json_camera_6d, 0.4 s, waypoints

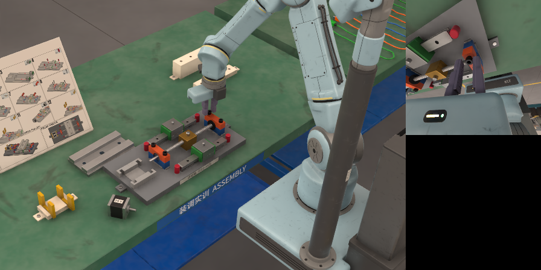R 27 -79 1895, -5 78 63, 84 -31 45, 18. Base. Camera 1217, 4 -77 -63
{"arm": {"position": [0.027, -0.079, 1.895], "rotation": [-0.544, -0.548, 0.635, 0.838, -0.312, 0.448], "gripper": 0.018}, "base": [0.000, 0.000, 0.000]}

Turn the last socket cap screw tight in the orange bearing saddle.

{"arm": {"position": [0.023, -0.078, 1.895], "rotation": [-0.694, -0.478, 0.538, 0.718, -0.411, 0.561], "gripper": 0.000}, "base": [0.000, 0.000, 0.000]}
